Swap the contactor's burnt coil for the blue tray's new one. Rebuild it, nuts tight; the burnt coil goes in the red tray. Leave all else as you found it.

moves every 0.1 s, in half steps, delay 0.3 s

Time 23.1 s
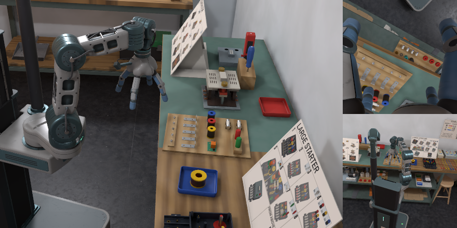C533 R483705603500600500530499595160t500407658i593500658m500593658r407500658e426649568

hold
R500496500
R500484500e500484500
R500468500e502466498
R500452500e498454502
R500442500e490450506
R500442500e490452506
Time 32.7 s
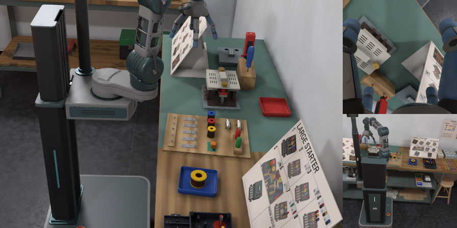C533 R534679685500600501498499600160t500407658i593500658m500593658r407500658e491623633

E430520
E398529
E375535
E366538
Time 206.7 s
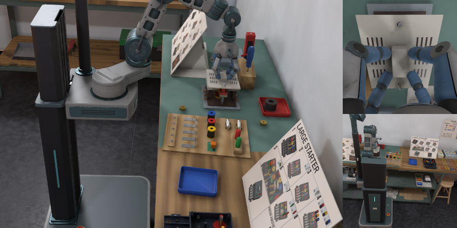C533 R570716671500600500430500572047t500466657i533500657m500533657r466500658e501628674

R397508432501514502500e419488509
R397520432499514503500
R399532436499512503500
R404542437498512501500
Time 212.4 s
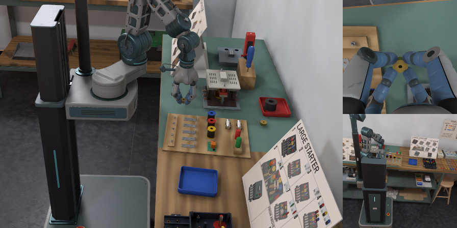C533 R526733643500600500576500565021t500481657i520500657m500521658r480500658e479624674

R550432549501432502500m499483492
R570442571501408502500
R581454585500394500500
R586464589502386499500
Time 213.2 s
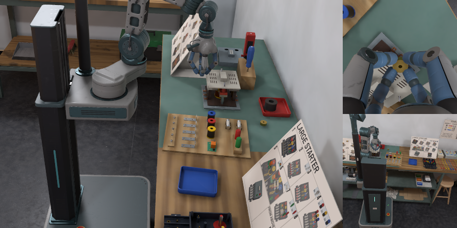C533 R547709664500600500488500599021t500481658i520500657m500521658r480500658e477623678

R574510573502416499500
R553528554503440498500
R529536529503462498500
R511532509501480497500
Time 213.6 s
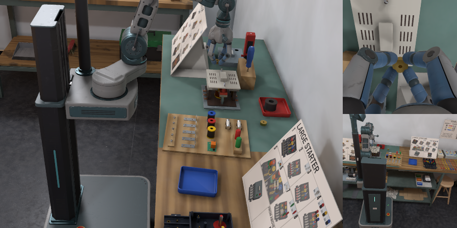C533 R564705682499600499422500563021t500481658i520500657m500521658r480500658e492626680

hold
hold
Rt500510495m499483492
Rm499483492r517501492
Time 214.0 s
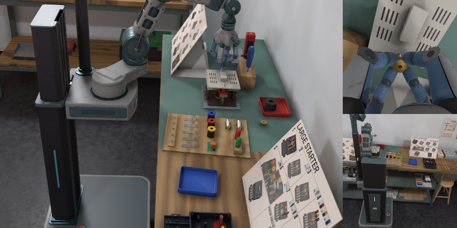C533 R570711688500600499409500541021t500481658i520500657m500521658r480500658e500629681

R500502500502498499500m499483492r517501492
R502506499503482501500i485501493m499483492r517501492
R503508498501466502500i485501493m499483492r517501492
R503510498500464500500i485501493m499483492r517501492
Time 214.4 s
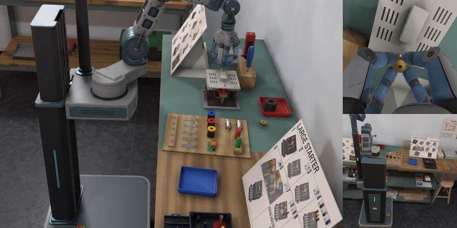C533 R570711688500600500409500541021t500481657i520500657m500521658r480500658e500629681

R500510500502472499500i485501493m499483492r517501492
R499510498502484499500i485501493m498483492r517501492
R499512498i485501493m498483492r517501492
R500510500i485501493m498483492r517501492
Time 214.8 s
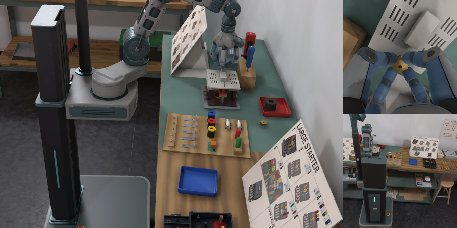C533 R570713688500600500402500521021t500481657i520500657m500521658r480500658e501629681

R500504500i486501493m498483492r517501492
Ri486501493m498483492r517501492
Ri485501493m498483492r517501492
Ri485501493m498483492r517501492
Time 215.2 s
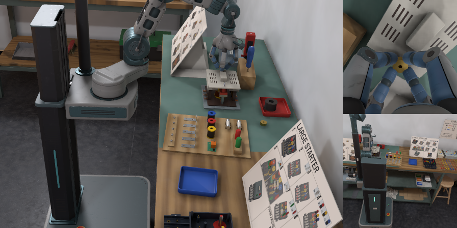C533 R570715688500600501401500516021t500481657i520500657m500521658r480500658e501629680

R500502500i486501493m498483492r517501492
R500506500i486501493m498483492r517501492
R500510500i486501493m498483492r517501492
R500510500i485501493m498483492r517501492
R500508500498516501500i485501493m498483492r517501492e501508509
R502502499498544501500i485501493m498483492r517501491
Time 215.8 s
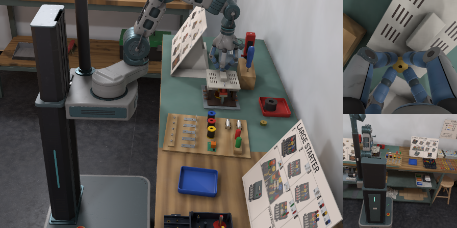C533 R570716688500600501401500517021t500481657i520500657m500521658r480500658e502629680

R502502499500574500500i486501493m498483492r517501492
R501502497500594500500i485501493m498483492r517501492
R499502498498606501500i485501493m498483492r517501492
R499502498498610501500i486501493m498483491r517501491
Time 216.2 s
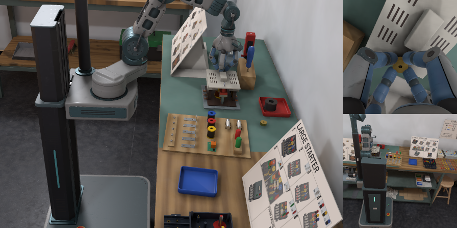C533 R570717688500600500405499530021t500481657i520500657m500521658r480500658e502630681

R499502498498612501500i486501493m498483491r517501491
R499502498498612501500i486501493m498483492r517501491
R499502498498610501500i486501493m498483492r517501492
R497502499500610500500t500509496i485501493m498483492r517501492e497508509
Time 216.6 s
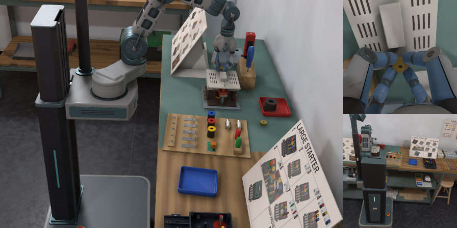C533 R570717687500600501449499586021t500481657i520500657m500521658r480500658e501630682

R498502501500610500500i485501493m498483492r517501492
R498502501498610501500i485501493m498483492r517501492
R500502500498610501500i486501493m498483492r517501491
R498502501498610501500i486501493m498483492r517501491
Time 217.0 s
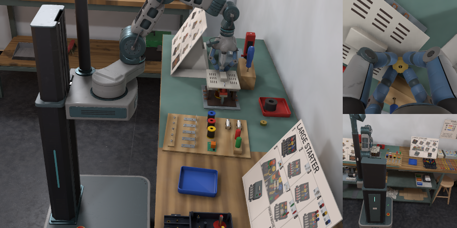C533 R570717687500600501527499596021t500481657i520500657m500521658r480500658e501631683

R498502501500602500500i486501493m498483492r517501491
R500502500501588502500i486501493m498483492r517501492
R500502500501562502500i486501493m498483492r517501492
R500502500500530500500i486501493m498483492r517501492
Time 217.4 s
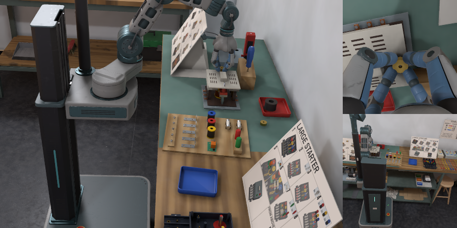C533 R570717687500600500588500547021t500481657i520500657m500521658r480500658e500632684

Ri486501493m498483492r517501492
Ri486501493m498483492r517501491
Ri486501493m498483492r517501491
Rt500507497i489501495m498487494r513501494
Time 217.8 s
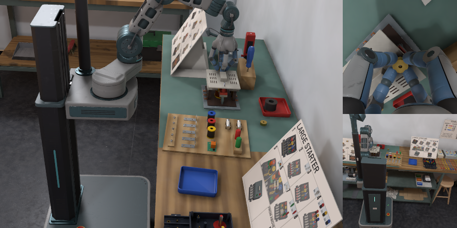C533 R570717688500600500600500503021t500481657i520500657m500521658r480500658e500632684

R500502500501496502500t500502499i496500498m499496498r504500498
R500502500501492502500t500499500i501500500m500501500r499500500
R500502500500490500500t500497500i503500500m500503500r497500500
R500502500500486500500t500495500i505500500m500505500r495500500
R500500500500470500500
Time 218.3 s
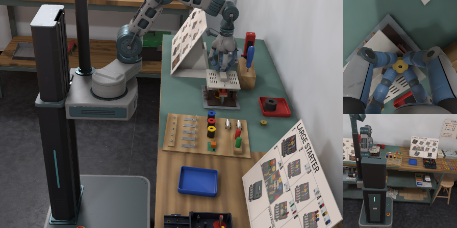C533 R570717688500600500600500503022t500481658i520500657m500521658r480500658e500632684

R500500500500450500500i502500500m500502500e499504503
R500500500500422500500r496500501
R500500500502400499500
R502500499502392499500r499500500
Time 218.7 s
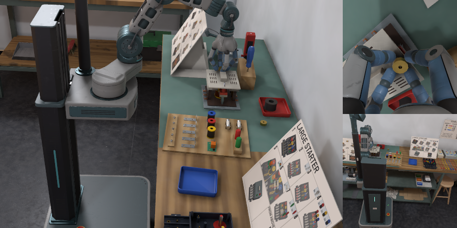C533 R570718688500600500599500516031t500476658i525500657m500526658r477500657e500632684

R502498499500390500500
R501498502500388500500m500499500
R500500500500388500500r501500500
R500500500502388499500e500500500
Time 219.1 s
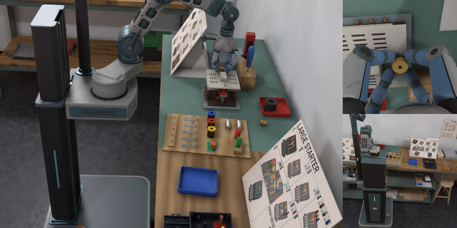C533 R570718687500600501569499573032t500475658i525500657m500526658r474500658e500632684

R500498500502388499500t500499500
R500500500500388500500t500498500
R502500499500390500500t500499500
R502500499502390499500
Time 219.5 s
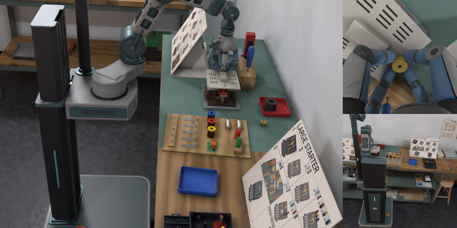C533 R570717688500600501494499600030t500476657i525500657m500525658r474500658e501631683

R500498500502392499500
R500498500502404499500
R500500500500422500500e498500501
R500500500500454500500
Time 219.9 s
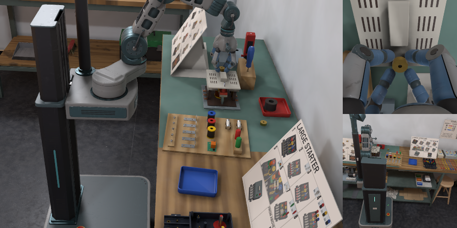C533 R570717688500600500424499565032t500474657i525500657m500525658r475500658e502630682

hold
hold
hold
hold
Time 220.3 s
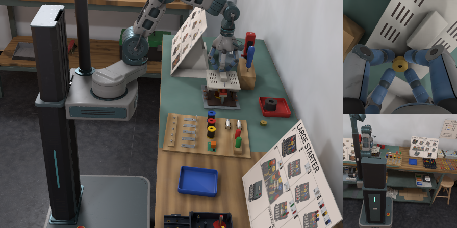C533 R570717688500600500401500514032t500474657i525500657m500525658r475500658e502630681

Rt500505500i495500500m500494500r506500500
hold
Rt500505500i495500500m500494500r506500500
Rt500501500i499500500m500498499r502500499
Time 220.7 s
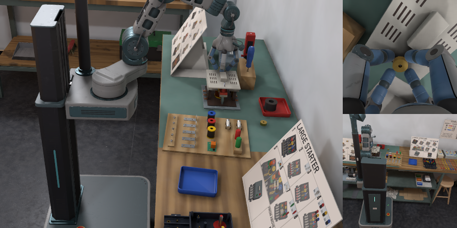C533 R570717688500600500401500514032t500474657i525500657m500525658r475500658e502630681

Rt500505498i492500497m500491496r508500496
Rt500509495i485500493m500484492r515500492
Rt500512494i481500490m500480490r520500490
Rr519500490
R500500500500516500500m500481490r518500491
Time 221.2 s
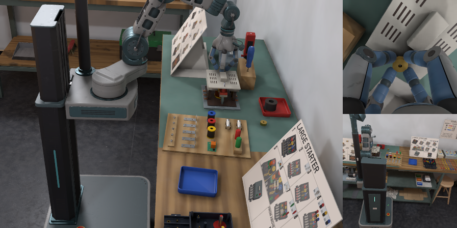C533 R570717688500600500401500514024t500479658i522500658m500522658r479500658e502630681

R500500500500544500500
R500498500500574500500
R500498500500596500500
R500500500498606501500
